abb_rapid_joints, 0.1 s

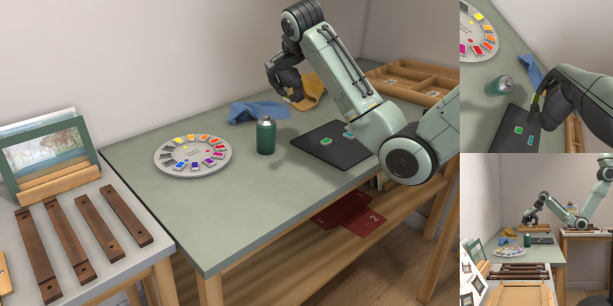R joints 7 22 111 -25 -101 -3, 619 -159 153, -18 -29 -94, 91 -40 -5, 12, tips 23 34 129, 24 77 131, 8 53 81, -13 50 72. Torso joints 622. Base. Camera 162 601 530, 57 -63 -53, -76 -65 -5
MoveAbsJ [7.3,22.2,111.1,-25.4,-101.3,-3.0], vmax, fine, tool0;
g_MoveTo 12.4;
Set_thumb [22.5,33.8,128.8];
Set_index [23.8,77.4,130.9];
Set_middle [8.2,53.2,81.0];
Set_ring [-13.2,50.2,72.2];
Set_torso [622.1];
Set_base [0.0,0.0,0.0];

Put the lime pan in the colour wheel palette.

MoveAbsJ [4.2,25.7,105.9,-23.3,-99.0,-3.3], vmax, fine, tool0;
g_MoveTo 9.0;
Set_thumb [23.0,36.0,127.8];
Set_index [23.9,74.6,129.6];
Set_middle [8.2,53.3,81.0];
Set_ring [-13.1,49.8,72.5];
